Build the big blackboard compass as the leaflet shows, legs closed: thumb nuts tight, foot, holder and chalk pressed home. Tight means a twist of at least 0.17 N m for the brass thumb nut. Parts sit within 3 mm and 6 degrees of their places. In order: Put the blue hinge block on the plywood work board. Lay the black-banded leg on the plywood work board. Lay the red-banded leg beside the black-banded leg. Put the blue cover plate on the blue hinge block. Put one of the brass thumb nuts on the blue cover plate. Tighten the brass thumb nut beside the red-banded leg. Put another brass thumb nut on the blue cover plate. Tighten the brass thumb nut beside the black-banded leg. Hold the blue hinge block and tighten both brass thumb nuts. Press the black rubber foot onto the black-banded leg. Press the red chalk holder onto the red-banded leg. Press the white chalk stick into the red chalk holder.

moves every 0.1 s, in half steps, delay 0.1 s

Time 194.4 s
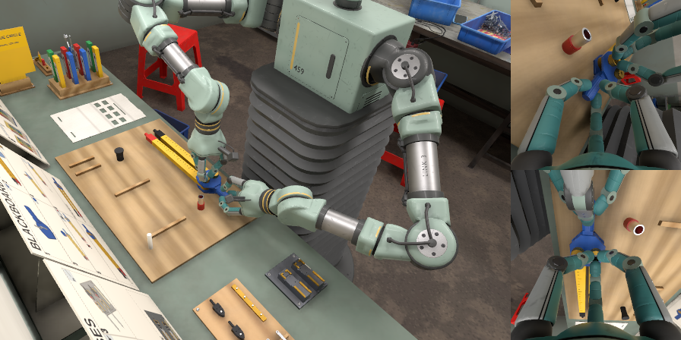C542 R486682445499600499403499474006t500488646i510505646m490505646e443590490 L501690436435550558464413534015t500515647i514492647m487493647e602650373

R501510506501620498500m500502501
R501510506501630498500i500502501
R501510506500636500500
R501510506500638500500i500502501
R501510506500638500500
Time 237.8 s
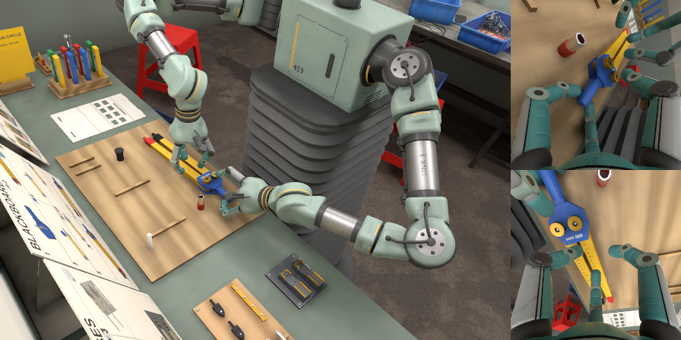C542 R472678451500600500400500509044t500470646i526515647m474515647e437589504 L500688436435550558463413533059t500550647i518475640m480475640e602649373

R402486502500600500500 L509476496i524486504m478485504
R402486502500600500500 L510462495i523487503m479487503
R402486502499600502500 L514452492499500497500i519491501m482491501
R402486504499600502500 L516448486497496493500i512497500m488496500
R411490503499592502500 L515452488495492482500i499509501m501509501
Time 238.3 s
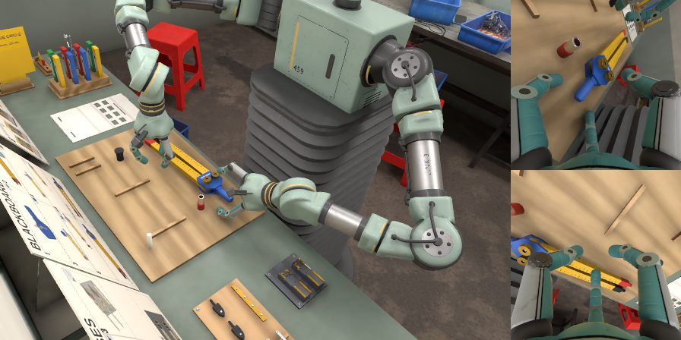C542 R452675451501600500432501574044t500470646i526515647m474515647e435592515 L502682435436550558462414533099t500550647i546460645m455460645e603647371

R426498505500578500500 L508464498492484469500i494513502m506513502
R447508502500556500500 L498472506489478458500i494513502m506513502
R468514501502532501500 L490480512484474450500i496508501m503508501
R487514501 L486484515483472444500i498504500
L485484516481470443500
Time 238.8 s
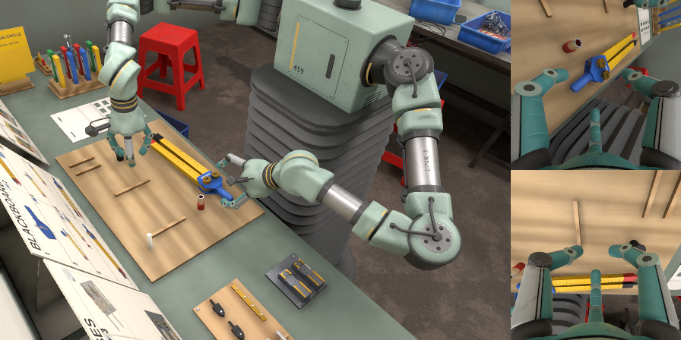C542 R436676451500600500479500598044t500470646i526515647m474515647e434595518 L503676434444570545438429533086t500550647i544474647m456474647e590640367

R501502503499500502500 L485486516481468443500
L487486518480468445500
L485488519479468447500
L485486519475466449500
L485488519472464451500
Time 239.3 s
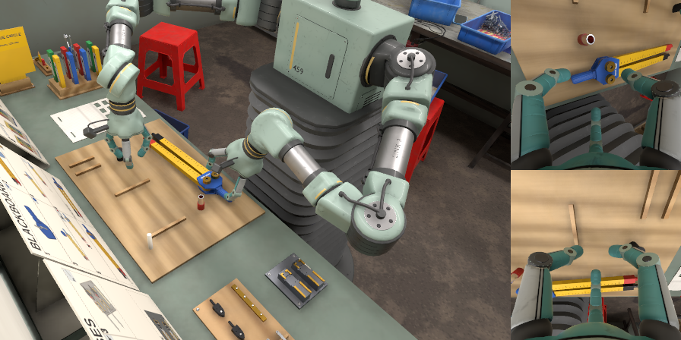C542 R436677452500600500480500598044t500470646i526515647m474515647e434595519 L500674436466590527411460524085t500550647i543475647m456475647e566631369

L487488518470462455500
L487490518466462457500
L487490518465462459500
L485490519465462459500
L485492519466462460500
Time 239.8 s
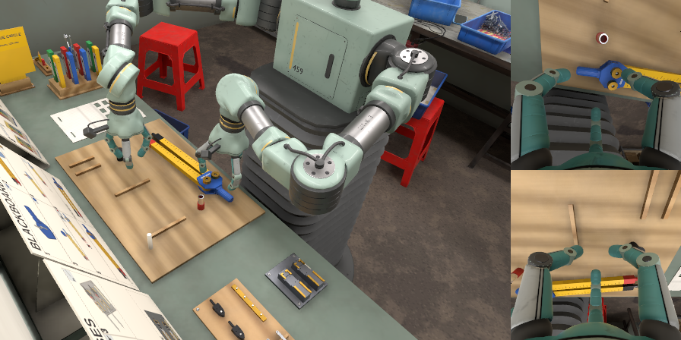C542 R436677452500600500480500598044t500470646i526515647m474515647e434595519 L498673439494600500400494503085t500550647i543475647m456475647e539617381

L482496522470466465500
L479504525475474472500
L477512526483482482500
L482516522490490489500
L487514518
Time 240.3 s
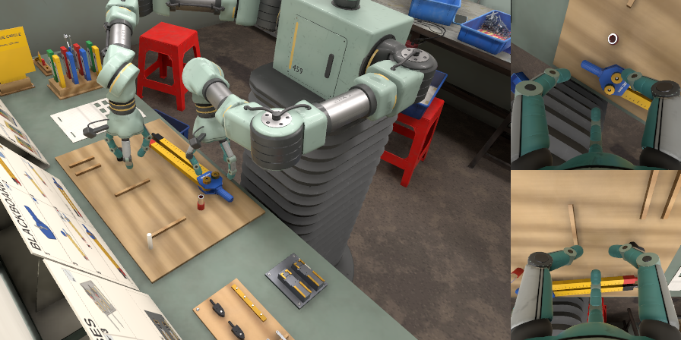C542 R436677452500600500480500598044t500470646i526515647m474515647e434595519 L493673444522596480404517478085t500550647i543475647m456475647e521610399

hold
hold
hold
hold
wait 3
R506496499 L504498498
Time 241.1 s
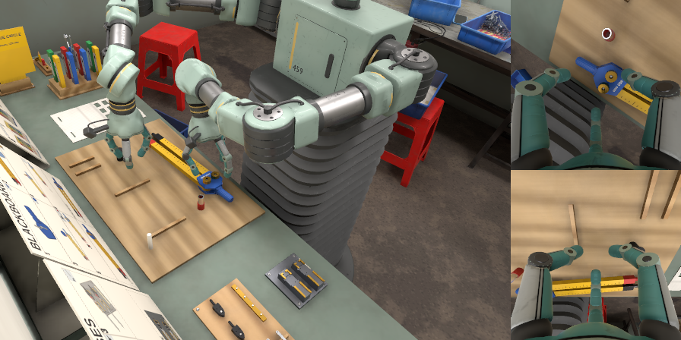C542 R436677452500600500480500598044t500470646i526515647m474515647e434595519 L492675446523595480404518477085t500550647i543475647m456475647e520611401

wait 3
L503498499
hold
hold
R496494510500506500500
R488492519500512500500
R473488539500524500500
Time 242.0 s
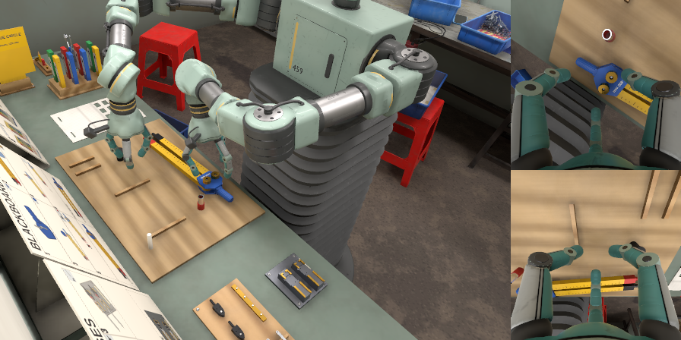C542 R436677452500600500481500598044t500470646i526515647m474515647e434595520 L492675445523595480404518477085t500550647i543475647m456475647e520611401

R461486554500534500500
R451484566500540500500
R448486567500542500500
R457494556500534500500
R470504540500526500500
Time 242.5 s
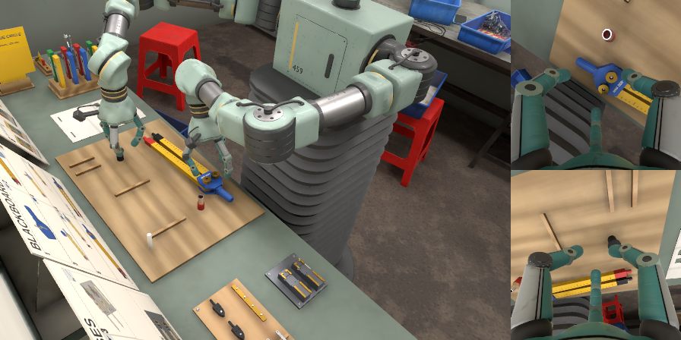C542 R428675462500600500503500600044t500470646i526515647m474515647e433595530 L492675445523595480404518477085t500550647i543475647m456475647e520611401

R486510522500514500500
R494512510
R501508503
hold
hold
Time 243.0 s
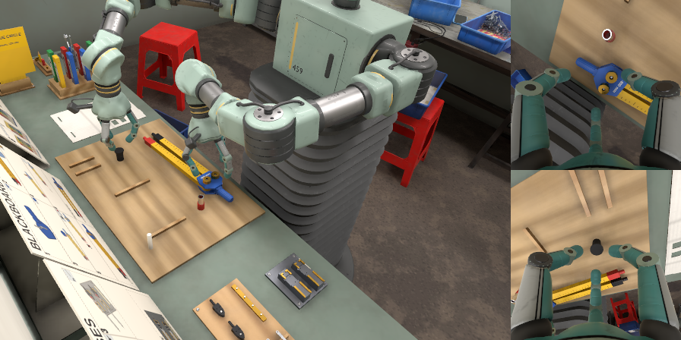C542 R423677468500600499515501599044t500470646i526515647m474515647e433596535 L492675445523595480404518477085t500550647i543475647m456475647e520611401

hold
R503506502t500503500i496498500m504498500 L504504498499496502500
R503516502t500504500 L505510496499492502500
R502532504 L506524494500490500500
R501544503i496497499m504498499 L507532493500488500500
R501548503t500506498i491494496m509495496 L506542494
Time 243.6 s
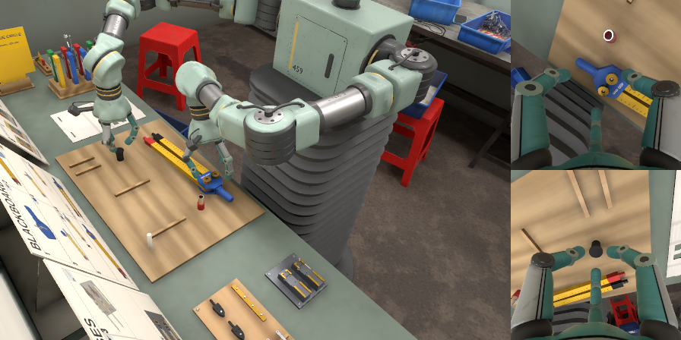C542 R423680468500600499514501599037t500473646i523514647m477513647e433598534 L492677445523595480405517474085t500550647i543475647m456475647e521612400

R502546501t500501500i498498499m502499499 L505544496
R503532499i502502501m497501501 L503544499
R504520500i505503502 L503538499
Rt500499501 L502528501
Rm499501501 L504518500
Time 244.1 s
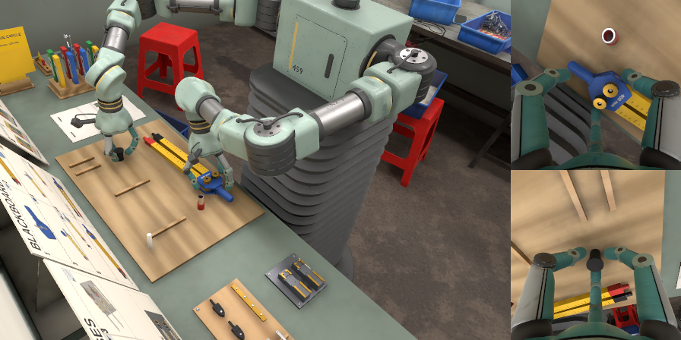C542 R423689468500600500514500599032t500475646i521512646m479512646e433603533 L493686444524595481406518470085t500550647i543475647m456475647e522619401

hold
hold
L503498499
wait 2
Rt500505500i496498500m505497500 Lt500492500i493504500m507504500
Lt500488500i490506500m510506500
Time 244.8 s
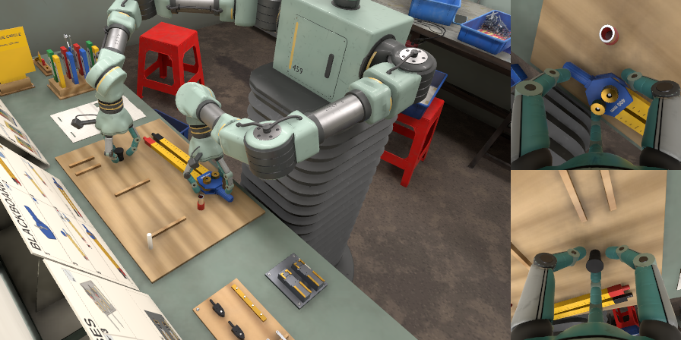C542 R423689468500600499514501599034t500475647i522513646m478513647e433603533 L493688444524595481406518470084t500550647i543475647m456475647e522621401

Rt500505500i496498500m505497500 Lt500488500i490506500m510506500
Rt500505500i496498500m505497500 Lt500488500i489506500m511506500
Rt500505500i496498500m505497500 Lt500502500i489506500m500500499
Rt500505500i496498500m505497500 Li489506500
Ri496497500 Li489506500
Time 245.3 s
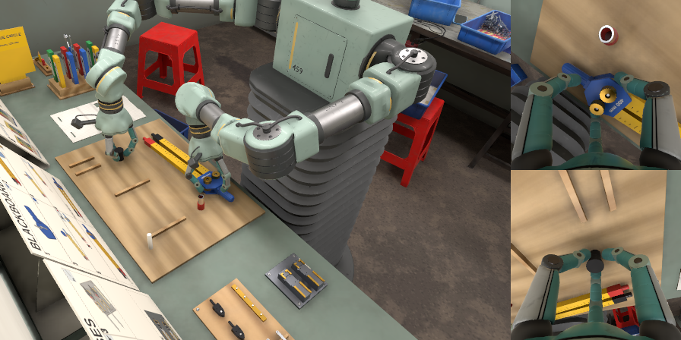C542 R423689468500600499514501599019t500483647i516509646m485509647e433603533 L493688444524595481406518470061t500541647i528484647m464479647e522621401

Rt500500499i496497500m501499499 Li489506500m500501500
Rt500499499i496497500 Lt500493498i495503497m507504499
Rt500507497i495497497m508495496 Lt500487497i491505494m514508497
Rt500512496i491495495m513492494 Lt500484496i488507492m519511495
Rt500512496i490495494m514492493 Li491505496m517512495
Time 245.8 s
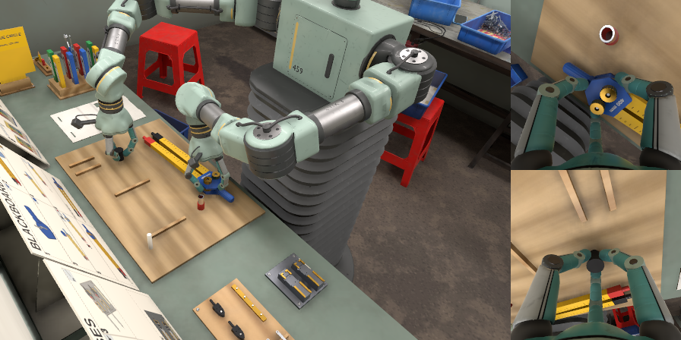C542 R423689468500600499514501599014t500485646i513507647m487508647e433603533 L493688444524595481406518470051t500539646i518490644m466479646e522620401

Li492504497
Ri489494494m512491493 L502496501502500501500
L502496501
hold
Li493504497m515513494
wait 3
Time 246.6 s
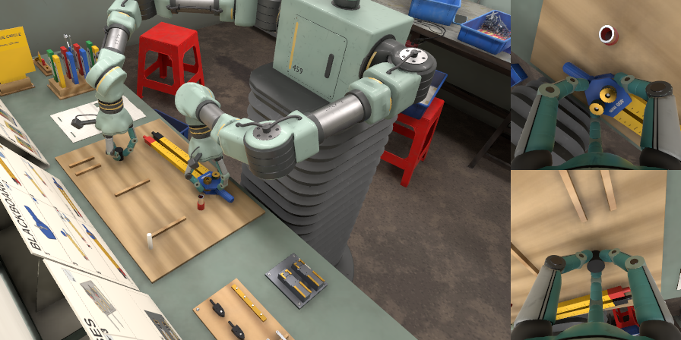C542 R423689468500600499514501599013t500486647i513507646m488508647e433603533 L493689444524595481406518470050t500539646i518490644m467479646e522621401

R503494499 Li493503497m515514494
R503486499
R503466499
R502438501e501462503 Li493502498m514514494e500500500
R503410502495500497500
R502390504485498493500
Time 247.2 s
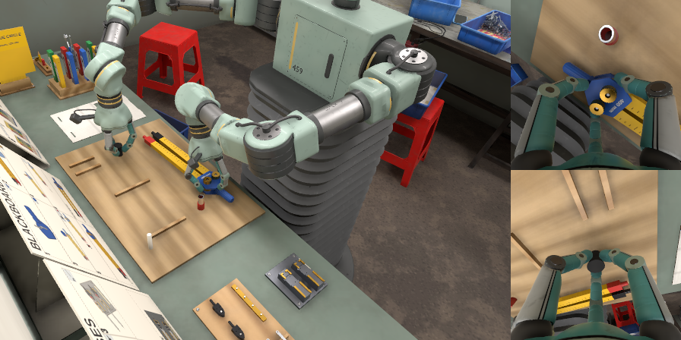C542 R423683468500600499514501599013t500486647i513507646m488508647e433601534 L493689444524595481406518470050t500539646i518489644m466479646e522621401

R503382507475496487500
R502382508464492482500
R501386510457490478500t500510495i487493493m513490493 Li495502499m515515494
R502388508452490474500t500512494i486492491m515489491
R500388507451490473500t500513493i484492490m516489490
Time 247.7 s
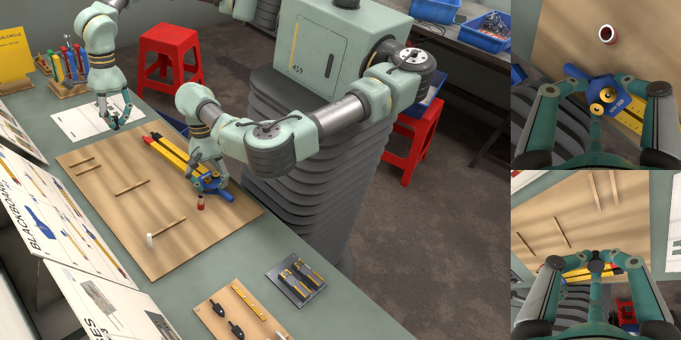C542 R423660469511597478511520597012t500486647i512507646m488508647e435593547 L493689444524595481406518470050t500539646i517489644m466479646e522620401

R502388508449490475500
R502390508449488475500i485492491m516489490
R502390508449488475500
R501394506451490473500
R502402504454492476500
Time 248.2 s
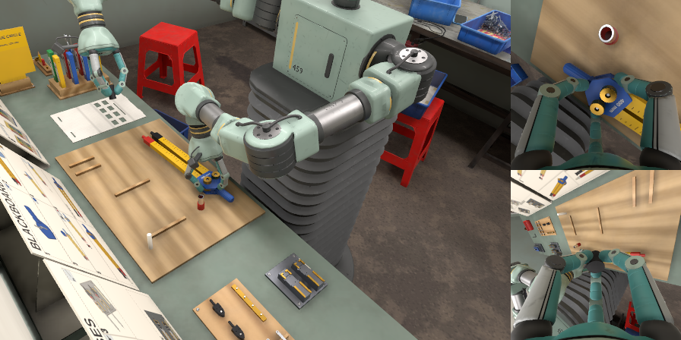C542 R424637470530580448511552585012t500486646i512507646m488508647e439594562 L493689444524595481406518470050t500539646i517490644m466480646e522620401

R506422502462492481500t500511495i487492492m515490491
R507446500474494486500t500512494i485491491m516489490
R507468497484496492500t500508496i490494494m511491493
hold
Rt500509496 L503494499
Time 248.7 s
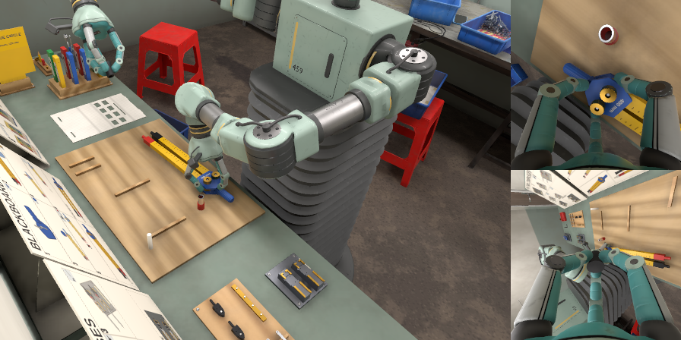C542 R424623469542562433514568572012t500485647i512507646m488507647e440596566 L493689444524595481406518470050t500539646i517490644m466480646e522620401

Rm511492494 L503492499
L503482499
L504468500
L502448501
L503430499
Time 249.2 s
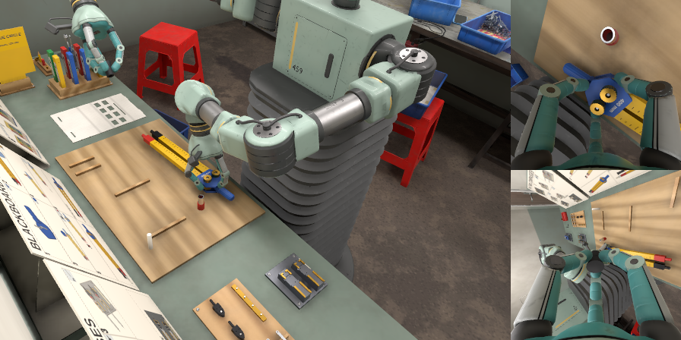C542 R424623469542561433514569571012t500485647i512507646m487507647e440596566 L493686444524595481406518470050t500539646i517490644m466480646e522619401

L496422491504500505500
L487424475511504509500
L472438451518508516500e535478449
L454454426527512522500e552494433
L442468404532514528500
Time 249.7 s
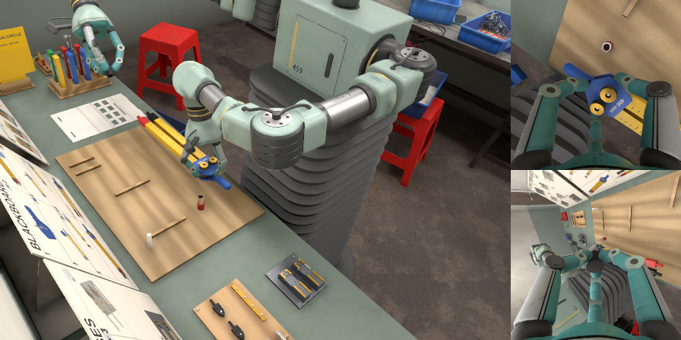C542 R424623469542561433514569571012t500485647i512507646m487507647e440596566 L489672440519597486405515473050t500539646i517490644m466480646e523610396

L434476392537516531500
L431478388538518534500
L430478390540518535500
L432478391538518534500
L432480391538518534500
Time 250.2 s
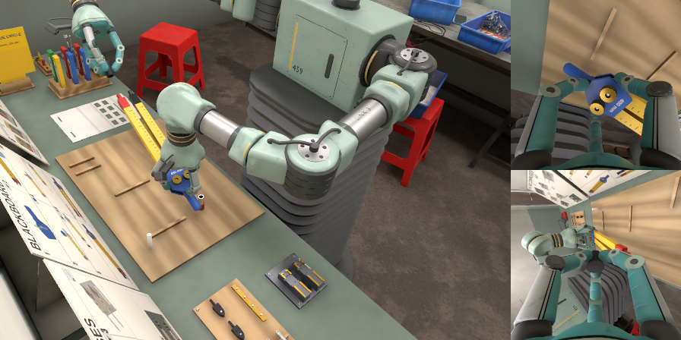C542 R424623469542561433514568571012t500485647i512507646m487507647e440596566 L473668416496599514401498488050t500539646i517490645m466480646e540613380

L441492403533516530500
L452512422527512524500
L469532447519508519500
L484550473t500486497i496502499
L496554491
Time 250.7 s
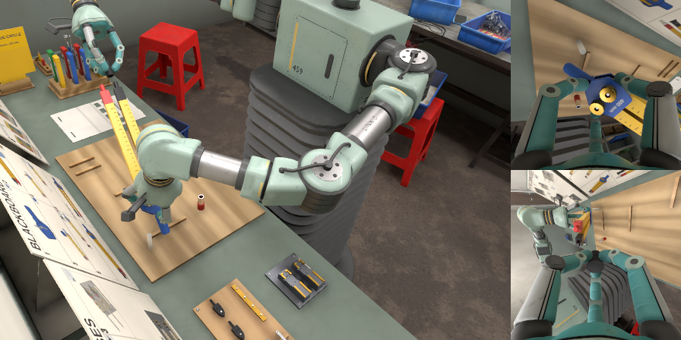C542 R424623469542561433514568571012t500485647i512507646m487507647e440596567 L462670402484593532401485495050t500539646i517489645m466480646e543617378

L503550499
L504538500
L504524500
L504512500
hold
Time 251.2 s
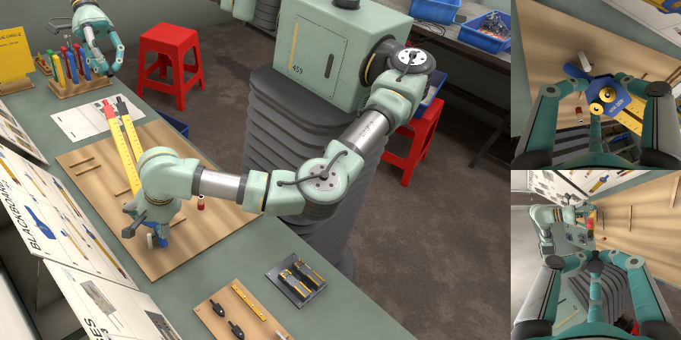C542 R424623469542561433514568571012t500485647i512507646m487507647e440596567 L462680401483593532401483495050t500539646i517489645m466479646e543624379

hold
hold
R506500494t500514493i485492491m516489490
R510504488502500501500t500516492i484491490m518488489
R518510476503500499500i483490489m519488488e493496481
R523514467504500500500
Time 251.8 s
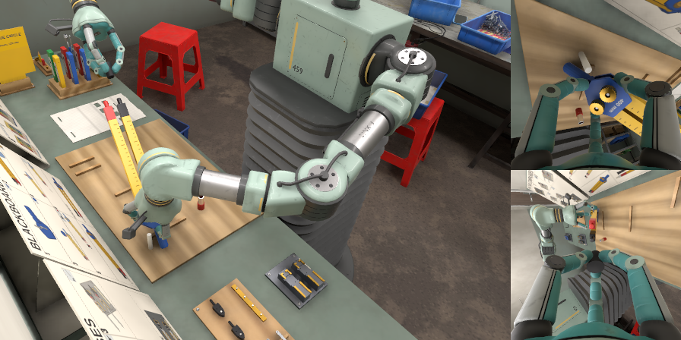C542 R425624468542562433514568572012t500486646i512507646m488507647e440596566 L462680401483593532401483495050t500539646i517489645m466479646e543624379

R527516461504500500500
R528516459504500500500
R524514466
R518510476503502499500
R511504486502500501500
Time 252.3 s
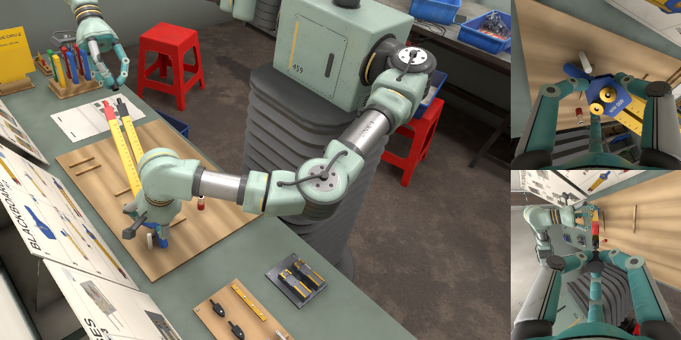C542 R429628461542563435514566574011t500486646i512507646m488507647e438596562 L462680401483593532401483495050t500539646i517489645m466479646e543624379

hold
hold
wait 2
R503498499
R503500499
R503502499502502501500
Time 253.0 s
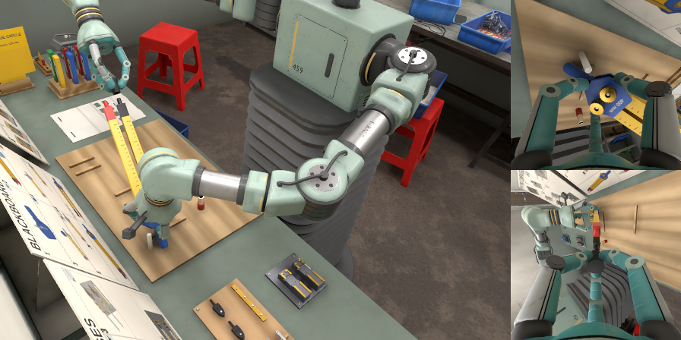C542 R430629459542564435514566574012t500486647i512507646m488508647e438596560 L462680401483593532401483495050t500539646i517489645m466479646e543624379

R503502499
hold
R503498499
Rt499515492m518486488
hold
hold
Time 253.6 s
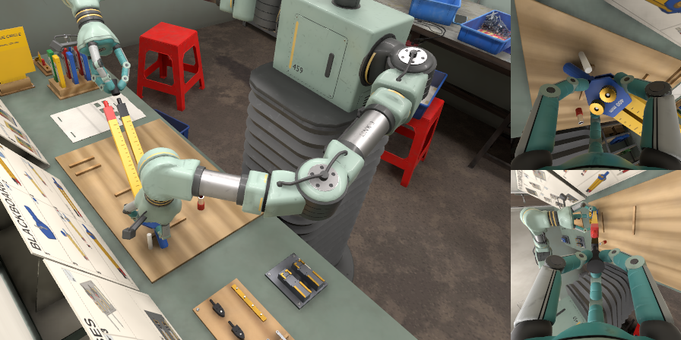C542 R430629459541565435515565574012t500485647i512507646m487508647e438596560 L462680401483593532401483495050t500539646i517489645m466479646e543624379

R506498499499500502500
R508500498497500501500
R509502496
R510504495
R510504492
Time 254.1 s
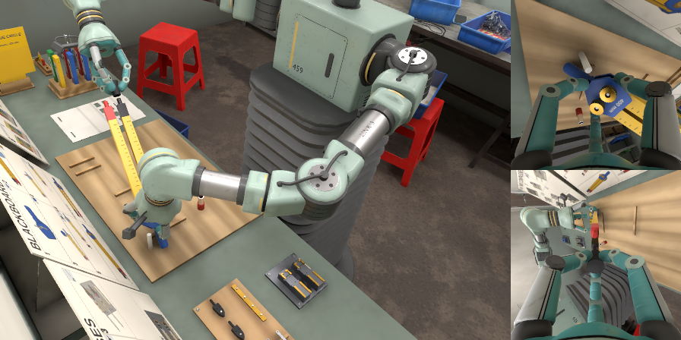C542 R430630459541564435515566574012t500485647i512507646m487507647e438596560 L462680401483593532401483495050t500539646i517489645m466479646e543624379

R511504490
R511504490
R510504492
R507504493
Rt499516492i483491490
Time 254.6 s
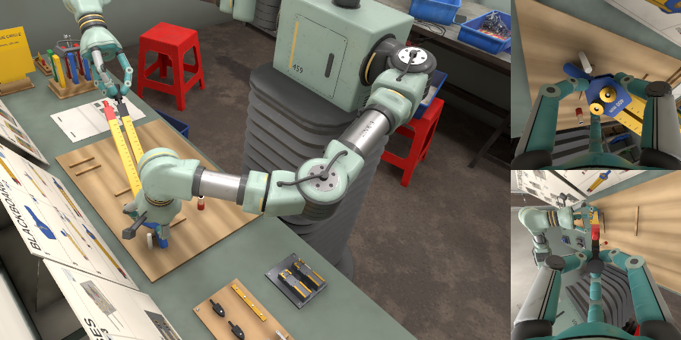C542 R431631457541564435514566574012t500485647i512507646m487507647e438597560 L462680401483593532401483495050t500539646i517489645m466479646e543624379

hold
R504498500500502500500
hold
hold
hold
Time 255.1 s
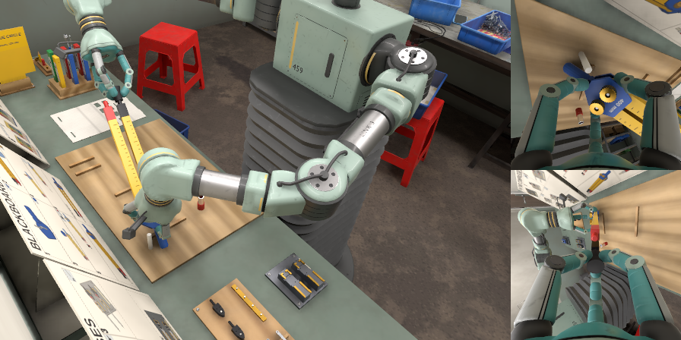C542 R432632457540564434515566574013t500485647i512507646m487507647e438597560 L462680401483593532401483495050t500539646i517489645m466479646e543624379

hold
R505498496
R506502494
R508504491
R510506492
R511506490
R511506490
